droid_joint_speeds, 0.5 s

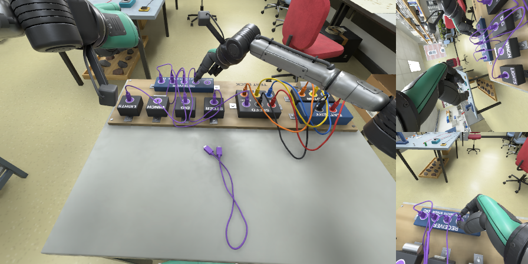R joints 86 25 -77 73 62 -50 75, 688 4 58, 2 59 -81, 98 -18 -11, 1, tips 13 36 124, 16 59 127, 7 45 63, -10 43 56, -22 42 51. L joints 119 59 -98 127 42 -71 10, 562 193 207, 60 57 -57, -67 74 3, 13, tips 15 -27 124, 15 -67 125, 6 -44 74, -10 -40 66, -22 -39 60. Torso joints 197. Base. Head 0 40. Camera 161 0 399, 64 0 -77, 0 -100 0

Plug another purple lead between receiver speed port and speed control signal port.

[0.02, 0.06, -0.08, 0.10, -0.11, 0.07, 0.15, 1.00, 0.000, 0.000, 0.000, 0.000, 0.000, 0.000, 0.000, 0.000, 0.000, 0.000, 0.000, 0.000, 0.000, 0.000, 0.000, 0.00, 0.00, 0.00, 0.00, 0.00, 0.00, 0.00, 0.86, 0.000, 0.000, 0.000, 0.000, 0.000, 0.000, 0.000, 0.000, 0.000, 0.000, 0.000, 0.000, 0.000, 0.000, 0.000, 0.001, 0.000, 0.000, 0.000, 0.00, 0.00]
